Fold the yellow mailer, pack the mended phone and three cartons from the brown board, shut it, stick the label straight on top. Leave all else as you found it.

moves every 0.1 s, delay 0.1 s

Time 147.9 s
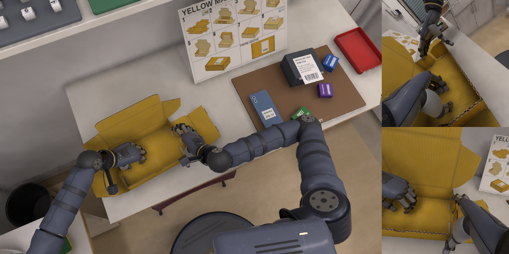C570 R487760323455588487474501597096t490496619i522629608m503631607r488631605l469625583e590731334 L448768313499600500415499447027t515473624i521431624m504430625r488428622l473426610e404710229

L498479499t500502500
L498462500t500502500i500499500m500499500
L490456495501501498500
L479457489503502494500e492484479
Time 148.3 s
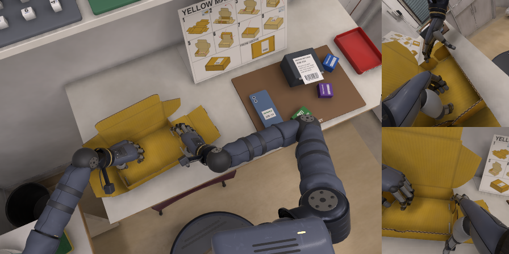C570 R487760323455588487474501597096t490496619i522629608m503631607r488631605l469625583e590731334 L447759312499600499415498447033t515477624i521429625m504429625r488428622l473426610e402706228

L469460483505502491500e492487471
L462464479506502490500e493490464
L457473475506502488500
L453483473507501486500
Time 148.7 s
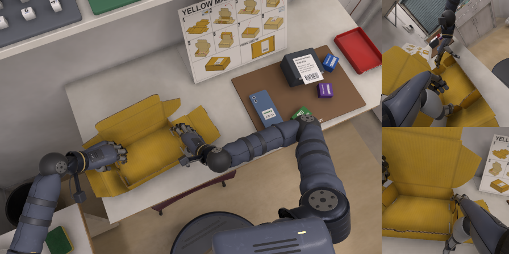C570 R487760323455588487474501597096t490496619i522629608m503631607r488631605l469625583e590731334 L436741305510599507415512449035t515478624i521428625m504428625r488428622l473426610e399700215

L450495471508500484500
L449504470509500483500
L454515472509500483500
L463527478508500484500e503512494
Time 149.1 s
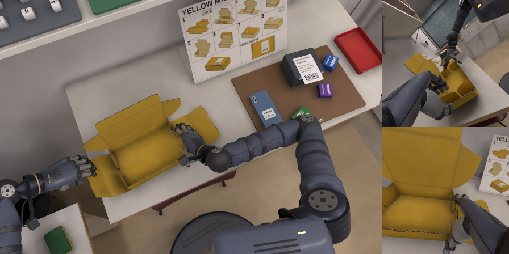C570 R487760323455588487474501597096t490496619i522629608m503631607r488631605l469625583e590731334 L415736293532593520420538454035t515478624i521428625m504428625r488428622l473426610e400702200

L481542490507501486500
L498550500505501489500
L505535503502500494500e506524509
L503513502
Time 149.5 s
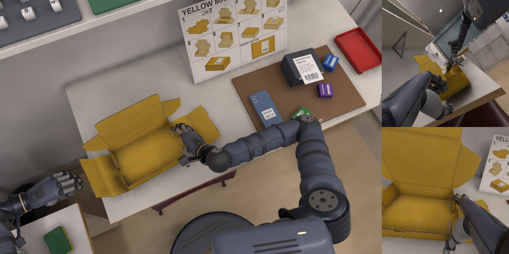C570 R487760323455588487474501597096t490496619i522629608m503631607r488631605l469625583e590731334 L407751287551581530430559460035t515478624i521428625m504428625r488428622l473426610e401711201

hold
hold
hold
hold
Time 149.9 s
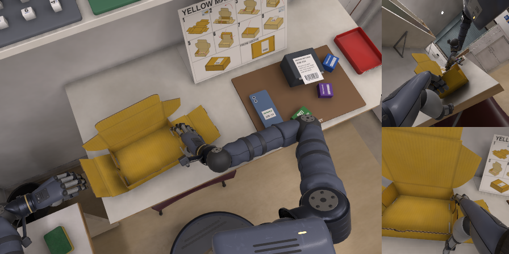C570 R487760323455588487474501597096t490496619i522629608m503631607r488631605l469625583e590731334 L408755288552580530431560460035t515478624i521428625m504428625r488428622l473426610e402713202

L500500499
L500499499
hold
hold
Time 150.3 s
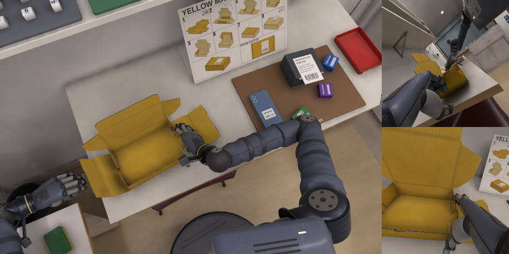C570 R487760323455588487474501597096t490497619i522629608m503631607r488631605l469625583e590731334 L408754287552580530431560460035t515478624i521428625m504428625r488428622l473426610e402713201

hold
L512500507e502506499
L524498514e503508498
L532490518501500499500e501504499
L536482521e500500501
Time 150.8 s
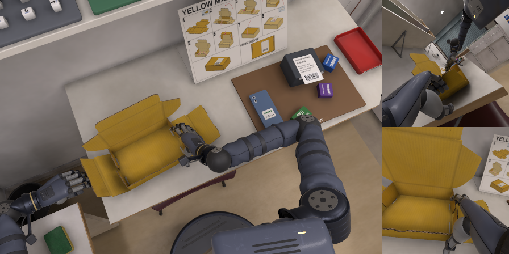C570 R487760323455588487474501597096t490497619i522629608m503631607r488631605l469625583e590731334 L413754290552580530431560460035t515478624i521428625m504428625r488428622l473426610e403715201

L537485523501500499500e500501506
L536492524
L531499524
L525504522
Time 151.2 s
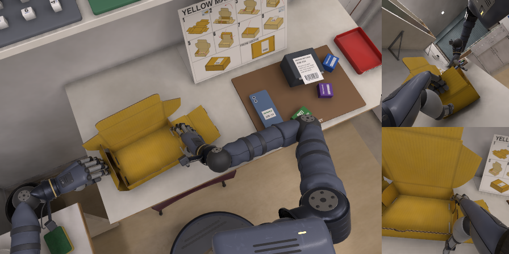C570 R487760323455588487474501597096t490497619i522629608m503631607r488631605l469625583e590731334 L428748300553579531432561460034t515478624i521429625m504428625r488428622l473426610e403716204

L517507517499499502500
L510508513496500507500
L508511512490500516500
L508514512486500524500e494480521
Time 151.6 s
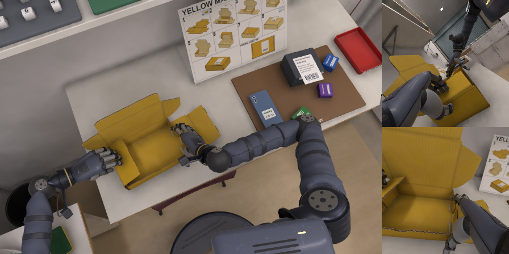C570 R487760323455588487474501597096t490497619i522629608m503631607r488631605l469625583e590731334 L436750307549582529429557459034t515478624i521429625m504429624r488428622l473426610e404718210

L506514509486500526500
L504513505487500524500m499500501
L503514503489500520500
L502515502491499517500t500499500
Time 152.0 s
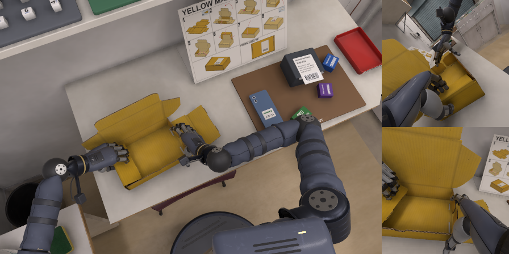C570 R487760323455588487474501597096t490497619i522629607m503631607r488631605l469625583e590731334 L438756310517598510415519451036t515479624i521428625m504427625r488428622l473426610e402710219

L501515501493499513500
L499514500494500509500m500502500
L499510500497501506500
L499507500499500503500i499501500m501502500
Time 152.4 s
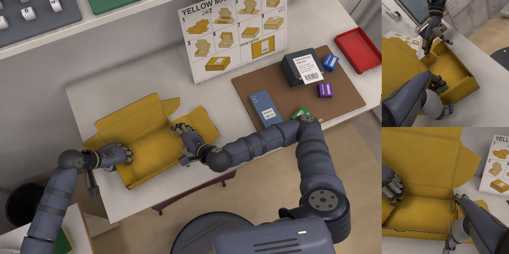C570 R487760323455588487474501597096t490497619i522629607m503631607r488631605l469625583e590731334 L437762310497600498414496449035t515478624i521428625m503428626r488428622l473426610e402708225

L500504500499500501500
hold
hold
hold
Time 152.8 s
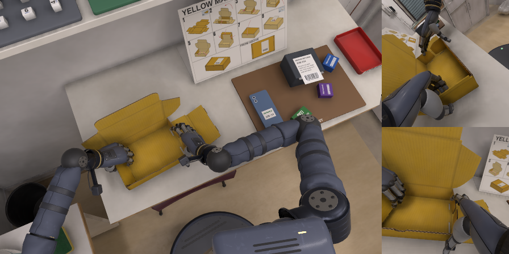C570 R487760323455588487474501597096t490497619i522629607m503631607r488631605l469625583e590731334 L437764310494600497414493450035t515478624i520428625m504428626r488428622l473426610e402708226

Lt500495500i501500500r500506500l500504500
Lm500501500
L498501500t500495500r500506500l500504500
L498501499t500496500r500500499l500505500
L497501499t500495500l500505500
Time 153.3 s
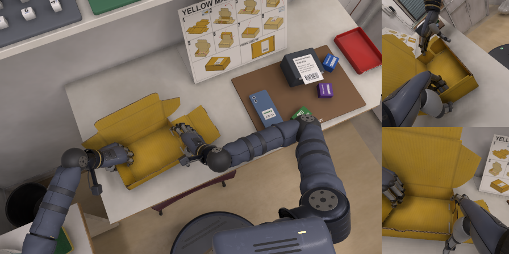C570 R487760323455588487474501597096t490497619i522629607m503631607r488631605l469625583e590731334 L437764310494600497414493450030t515473625i521428625m504428626r487431623l473430610e402708226

L497501499500500500500t500496499i500503500m500502499r500503499l500501500
L497501499t501489496i499508498m500506498r500503499
R500503501498500498500 L497501499t502482493i499513497m500509497r500504499
R499501501501500488500 L497500499t502481493r501505499
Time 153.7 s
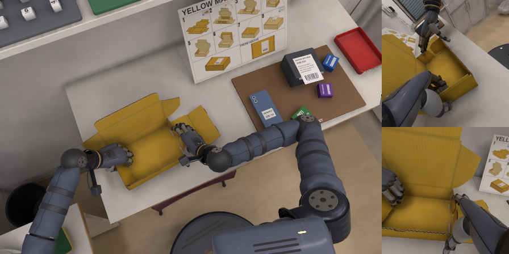C570 R487760323455588487474501597096t490497619i522629607m503631607r488631605l469625583e590731334 L437764310494600497414493450026t515470624i521429625m504428625r487430622l472432610e402708226

R498497501504500478500 Lt502483495m500508498
R497490500504500476500e453481512 L498500500i500511498
R498481500504500478500 Lr500505499
R500468500504500485500e465470511 Lt502483495i500511498m500508498l500501500
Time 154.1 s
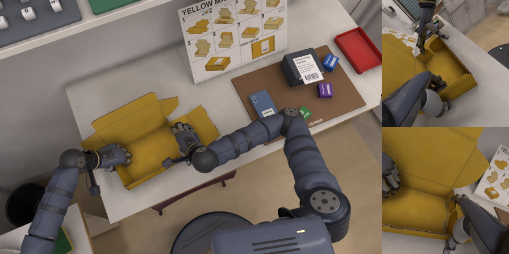C570 R488758323482598493474503597096t490497619i520628608m503630608r488631605l469625583e576726338 L436764310494600496414493450022t515468623i521431625m504430625r488432622l472432610e402708225

R500462500502500492500t498501500m502498501e477460514
R500474500t495500499i497502498e489470510 Lt501483494i499511497m501508498r500504499l500502500
R500491500500500499500t493499499i497503498
Rt494499498i497504497
